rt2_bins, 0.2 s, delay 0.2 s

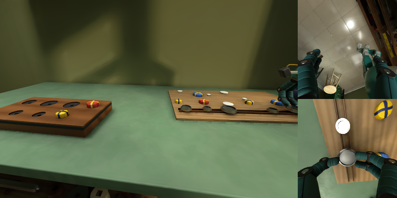R 137 -654 27, 0 -1 -100, 67 -74 0, 34, tips 0 -27 129, 12 24 130, -12 24 130. L 272 425 312, -1 1 -100, 12 -99 -1, 126, tips 0 75 145, 12 -74 147, -12 -74 147. Base. Head -40 21. Camera 171 -60 199, 71 -60 -36, -64 -77 0

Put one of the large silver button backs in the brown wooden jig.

0 148 148 136 128 128 128 217 128 129 128 128 127 128 128 127 128 128 128 128 128 128 128 0 128 128 128 128 128 128 128 128 128 128 128 128 128 128
